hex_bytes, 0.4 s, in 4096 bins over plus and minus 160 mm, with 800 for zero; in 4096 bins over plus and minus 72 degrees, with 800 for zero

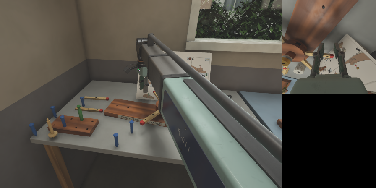R 15 384 744, 1 100 0, -46 1 89, 30. Base. Camera 494, 0 49 87, 100 0 0

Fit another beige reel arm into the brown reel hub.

C85B529047FB7FE9A1AF2800800800
